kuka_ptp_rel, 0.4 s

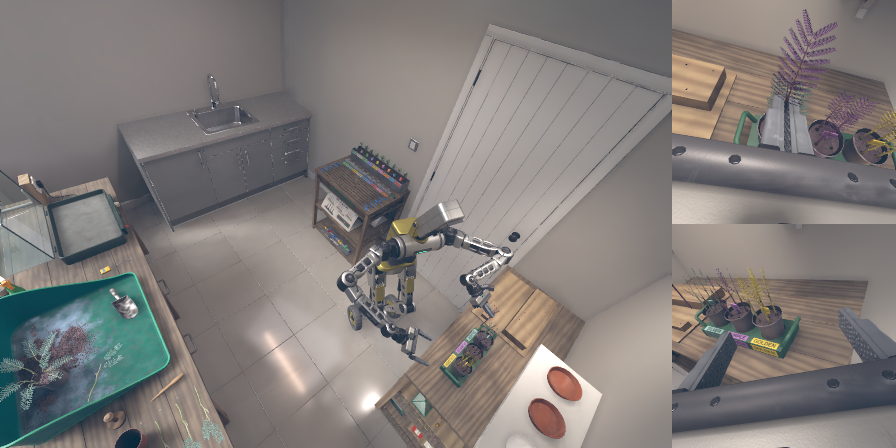R joints 100 66 -112 97 -5 20 -88, 568 -209 187, 61 75 -26, 77 -63 0, 110. L joints 102 43 -101 125 33 -98 -78, 516 202 209, 84 33 -43, 36 -93 0, 3. Torso joints 386. Base. Camera 805 -892 1475, -62 30 -73, 33 94 11

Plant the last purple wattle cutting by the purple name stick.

R: PTP_REL {A1 0.28, A2 -0.02, A3 -0.17, A4 0.07, A5 -0.11, A6 -0.04, A7 0.23}
L: PTP_REL {A1 -1.02, A2 -18.53, A3 1.07, A4 -15.47, A5 2.69, A6 -2.08, A7 2.19}
L: GRIP(6.1)
SET_torso({t1 -0.8})
